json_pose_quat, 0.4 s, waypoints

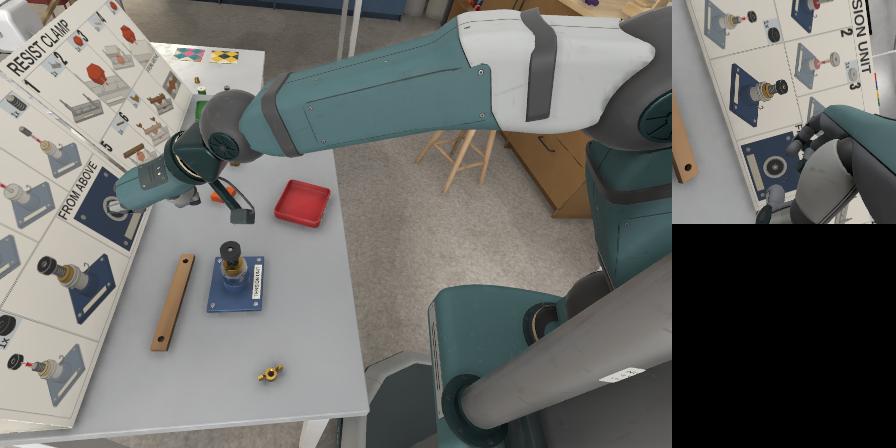R 139 665 142, 43 24 -87, -44 90 3, 23, tips 16 21 106, 16 74 108, 6 43 74. Base. Camera -186 406 539, 66 -2 -75, 11 -99 11
{"arm": {"position": [0.139, 0.665, 0.142], "rotation": [0.242, -0.216, 0.943, 0.072], "gripper": 0.023, "thumb": [0.016, 0.021, 0.106], "index": [0.016, 0.074, 0.108], "middle": [0.006, 0.043, 0.074]}, "base": [0.000, 0.000, 0.000]}

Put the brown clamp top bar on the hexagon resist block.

{"arm": {"rotation": [0.242, -0.217, 0.943, 0.072], "thumb": [0.016, 0.020, 0.106], "index": [0.016, 0.073, 0.107]}, "base": [-0.122, 0.008, -0.133]}
